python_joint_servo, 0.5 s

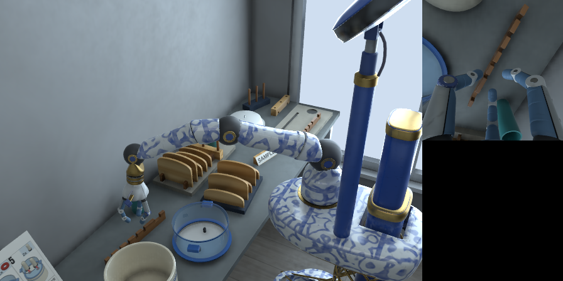R joints -30 65 4 45 5 65 35, 606 375 105, 1 18 -98, 100 -9 -1, 41, tips 0 -28 146, 25 14 147, -25 14 147. Torso joints 514. Base. Camera -246 1179 1133, 46 -71 -54, -86 -51 -5
arm.servo_j([-0.520, 1.127, 0.070, 0.784, 0.092, 1.133, 0.608])
arm.gripper.move(0.041)
arm.move_thumb(0.000, -0.028, 0.146)
arm.move_index(0.025, 0.014, 0.147)
arm.move_middle(-0.025, 0.014, 0.147)
torso.move(0.514)
base.move(0.000, 0.000, 0.000)

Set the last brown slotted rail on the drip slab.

arm.servo_j([-0.521, 1.172, 0.071, 0.799, 0.093, 1.065, 0.599])
arm.move_thumb(0.000, -0.029, 0.146)
arm.move_index(0.024, 0.014, 0.147)
